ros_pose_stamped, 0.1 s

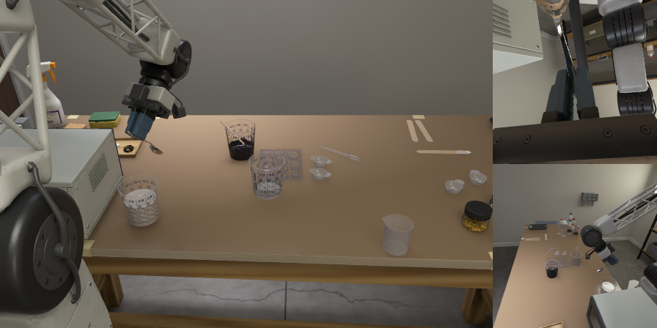R 323 338 235, -68 -29 -67, 39 -92 0, 8. Camera -41 -513 681, 53 67 -52, 77 -64 -5
pose: {position: {x: 0.3226, y: 0.3378, z: 0.2354}, orientation: {x: 0.897, y: 0.182, z: -0.395, w: 0.081}}
gripper: {position: 0.0084}

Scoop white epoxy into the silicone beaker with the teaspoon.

pose: {position: {x: 0.2840, y: 0.3247, z: 0.2327}, orientation: {x: 0.866, y: 0.241, z: -0.422, w: 0.115}}
gripper: {position: 0.0003}
